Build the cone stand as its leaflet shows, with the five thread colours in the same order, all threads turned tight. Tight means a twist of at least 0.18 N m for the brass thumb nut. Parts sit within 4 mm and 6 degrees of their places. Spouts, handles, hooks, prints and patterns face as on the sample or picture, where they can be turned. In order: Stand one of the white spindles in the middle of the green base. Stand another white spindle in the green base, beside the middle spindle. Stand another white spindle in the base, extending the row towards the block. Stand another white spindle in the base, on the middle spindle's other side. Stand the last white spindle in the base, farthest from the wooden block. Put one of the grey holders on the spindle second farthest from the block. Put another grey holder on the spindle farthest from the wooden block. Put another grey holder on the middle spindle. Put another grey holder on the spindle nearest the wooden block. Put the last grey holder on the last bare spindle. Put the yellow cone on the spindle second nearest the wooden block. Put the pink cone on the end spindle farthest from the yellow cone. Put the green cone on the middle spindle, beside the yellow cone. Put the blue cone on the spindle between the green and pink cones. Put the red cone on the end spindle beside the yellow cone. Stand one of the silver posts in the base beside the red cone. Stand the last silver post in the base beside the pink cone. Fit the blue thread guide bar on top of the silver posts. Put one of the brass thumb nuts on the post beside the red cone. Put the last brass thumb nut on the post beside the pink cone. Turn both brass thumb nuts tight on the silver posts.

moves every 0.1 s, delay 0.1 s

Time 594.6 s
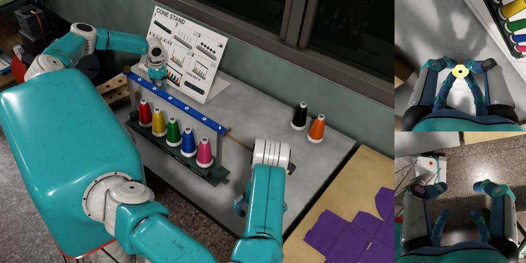C546 R540696368500600500491500400059t500464623i536500622m500536623r464500623e518646300 L460766572500600500567500574020t500516622i516500622m500483623r483500622e397686548

L517467466500504500500i467500475m500535473r534500475
L518465463500505500500t500475483m500536472
L519465462500506500500t500473481i465500472m500538469r536500472
L520465462499506500500t500471479i462500468m500540466r538500468
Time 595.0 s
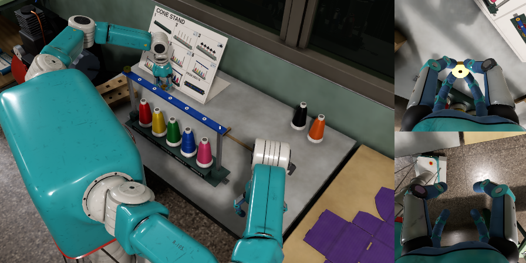C546 R540696368500600500491500400059t500464623i536500622m500536623r464500623e519646300 L468752556500600501572500569019t500516622i516500622m500484623r483500622e399679549

L520466461499506500500
L521466462500506500500
L521465463500506500500
L522465463500506500500
